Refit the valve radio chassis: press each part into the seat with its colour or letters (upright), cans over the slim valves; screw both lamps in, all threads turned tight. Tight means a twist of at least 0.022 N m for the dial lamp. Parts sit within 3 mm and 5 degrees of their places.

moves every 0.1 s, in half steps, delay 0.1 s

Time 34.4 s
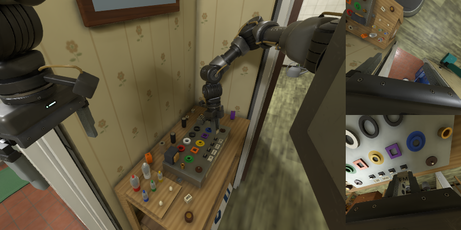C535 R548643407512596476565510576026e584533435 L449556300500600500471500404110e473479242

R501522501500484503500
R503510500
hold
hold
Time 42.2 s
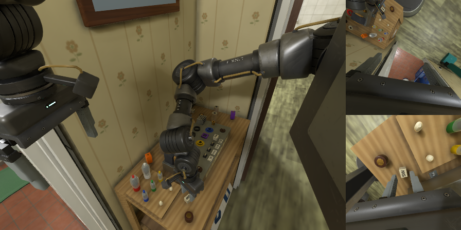C535 R505658334500600500436500577034e512558386 L449556299500600500471500404110e473479243

R500532500
R500522500
R501512499
hold
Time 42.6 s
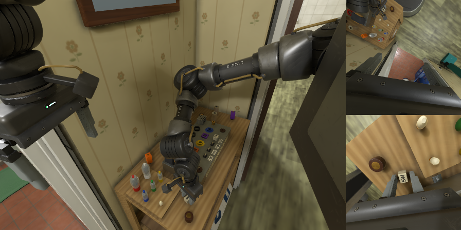C535 R505664335500600500436500577034e514562385 L449556299500600500471500404110e473479243

hold
R500500500500500500466
hold
hold
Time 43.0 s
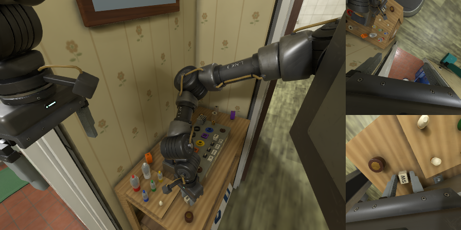C535 R505665334500600500436500577034e514562385 L449556299500600500471500404110e473479243

hold
hold
hold
R501482501500510500500
R503462506499524499500
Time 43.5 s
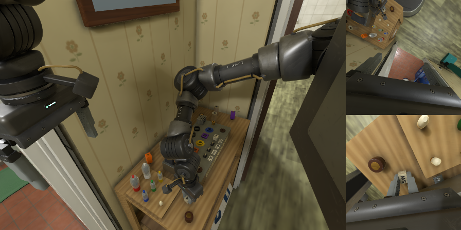C535 R505665334500600500437500578019e514562385 L449556299500600500471500404110e473479243

R509446516500544497500
R518442529500560494500e509464537
R527446543500568494500
R531454553500572494500
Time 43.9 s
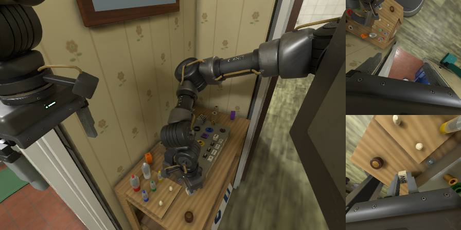C535 R507655338502600500461501592019e515557391 L449556299500600500471500404110e473479243

R535464560500572494500
R538470563500572492500
R541474563500572492500
R539478562499572493500
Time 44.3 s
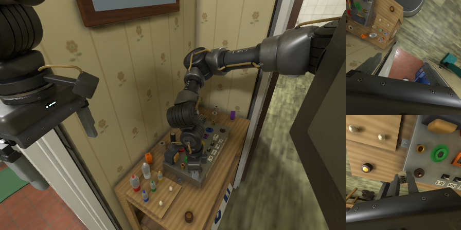C535 R515646351506600497518501598019e524552404 L449556299500600500471500404110e473479242

R538480563500572494500e567476563
R538480566499572493500
R538480566499570493500
R538482563500570492500
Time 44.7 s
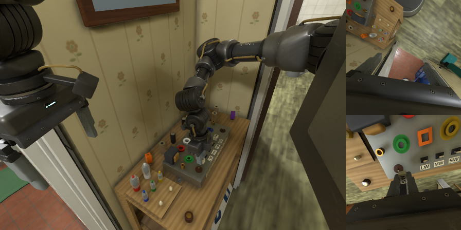C535 R523642365508599493565500576019e538547418 L449556299500600500471500404110e473479242

R538482563502570493500
R538480563500572494500
R538482563500572494500
R539486564499572493500
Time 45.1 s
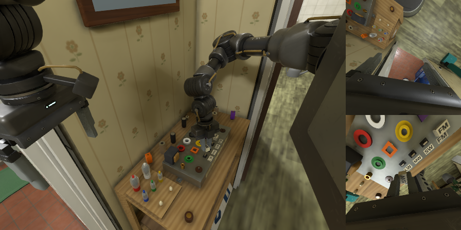C535 R530638376508599489592497540019e556543428 L449556299500600500471500404110e473479242

R538494566500570494500
R536504564502570493500e578482518
R532518560502568493500e567490512
R526532550502564496500e554502506
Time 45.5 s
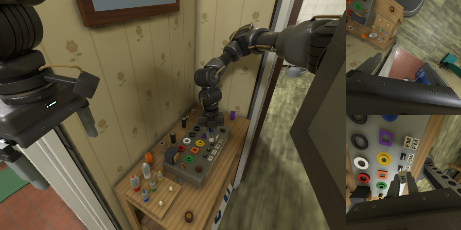C535 R539637392506599485598491482019e575539433 L449555300500600500471500404110e473479242

R518540532502552496500e531510502
R510540518502542496500e514510501
R503530506501528499500
R499522501501516499500
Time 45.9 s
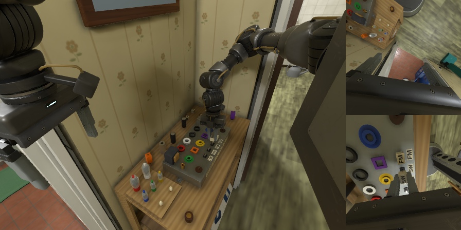C535 R542645398504599484585489449019e582540434 L449555300500600500471500404110e473479242

R499512499
hold
hold
R500498500
hold
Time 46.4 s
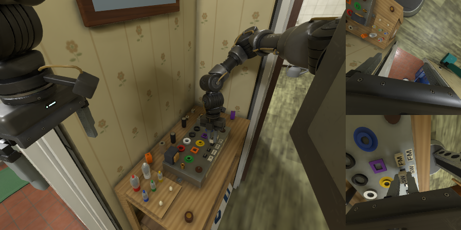C535 R542648398503599485583489445019e581542434 L449556299500600500471500404110e473479243

hold
R500506500500500503500
R500512500
R501510499
R501506499
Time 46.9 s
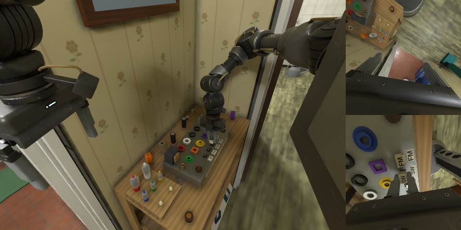C535 R542649398502599484583490445019e582542434 L449556299500600500471500404110e473479243

R503502497
R505502493
R502504490
R498502491
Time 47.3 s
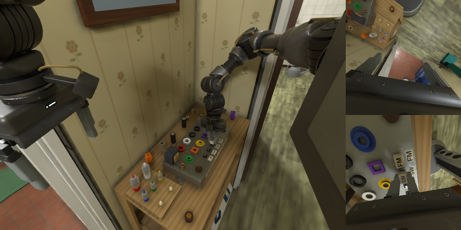C535 R542649397502599485583490445019e582543434 L449556299500600500471500404110e473479243

R499502493508500500500
R499502493517500504500
R499502496520500504500
R500502497517500504500
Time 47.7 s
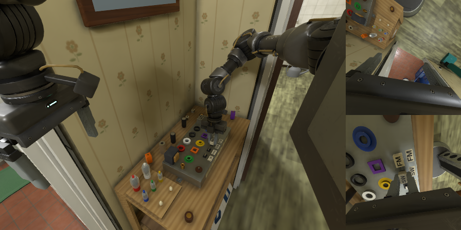C535 R542650397500600494583496444019e580544433 L449556300500600500471500404110e473479243

R500506500510500502500
R500510500
hold
hold
